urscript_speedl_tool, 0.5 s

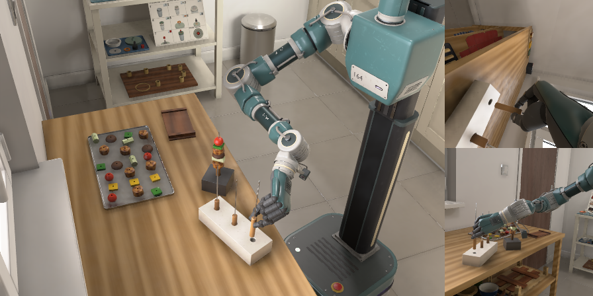R 106 938 859, -76 58 -30, 37 1 -93, 3, tips 15 34 124, 16 58 126, 6 45 62, -10 43 56, -22 42 51. Base. Camera 1820, 1 63 78, 100 -2 0

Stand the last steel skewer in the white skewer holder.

speedl(in_tool([0.016, 0.002, 0.007, -0.01, 0.02, 0.02]), a=5)
rq_move(255)
set_thumb([0.000, 0.000, 0.000])
set_index([0.000, 0.000, 0.000])
set_middle([0.000, 0.000, 0.000])
set_ring([0.000, 0.000, 0.000])
set_little([0.000, 0.000, 0.000])
set_base([0.000, 0.000, 0.000])
